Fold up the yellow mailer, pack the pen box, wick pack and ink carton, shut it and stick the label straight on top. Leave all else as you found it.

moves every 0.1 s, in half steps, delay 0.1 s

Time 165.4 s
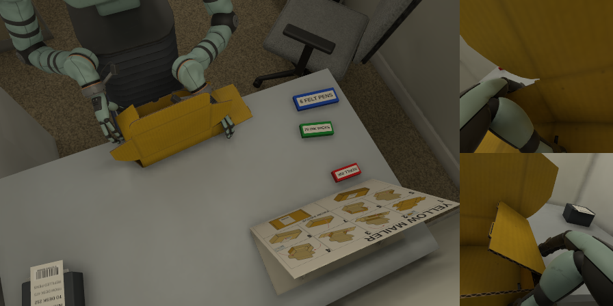C568 R435724360554583485492488401080t513493603i518580607m503590605e355724424 L503734363501592461410518541080t515505603i518411604m503410605e510717457

hold
Ri500501499
hold
Ri500499500
Ri500498501
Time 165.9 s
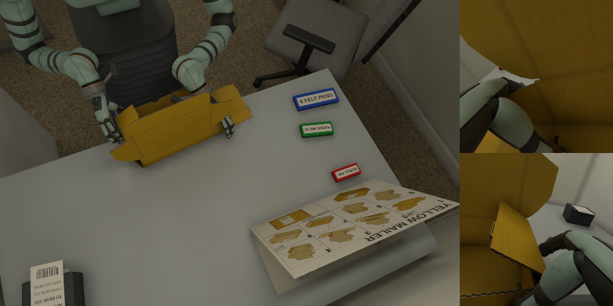C568 R435724360554583485492488401080t513493603i517581606m503590605e355724424 L503734363501592461410518541080t515505603i518411604m503410605e510717457

Ri500497501 Lm500500499
Ri501498501
Ri501500500
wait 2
Lm500500501
hold
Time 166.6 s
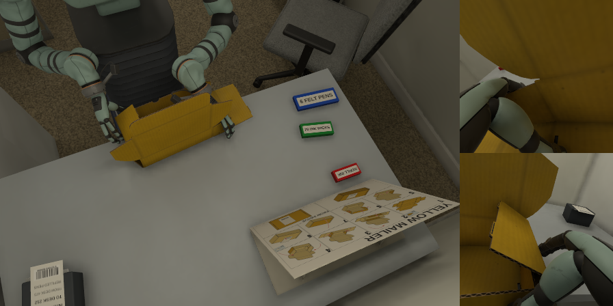C568 R435724360554583485492488401080t513493603i518581606m503590605e355724424 L503734363501592461410518541080t515505603i518411604m503411605e510717457

hold
hold
Ri501500500 Lm500501500
Lt493500500
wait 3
Ri500500499
Ri500500499
Ri500499501
Ri500498502
Ri500496501
R504496498496496500500i500499500
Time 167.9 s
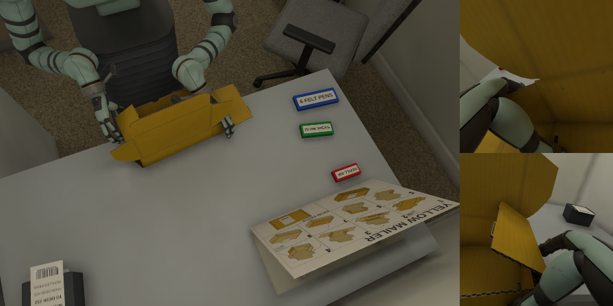C568 R435724360554583485492488401080t513493603i517580607m503590605e355724424 L503734363501592461410518541080t515504603i518411604m503411605e510717457

R508488498487484497500i500501499
R510482497484476495500i500502499
R510482497484476495500t501501500i501502499
R511484499487478497500i501500500
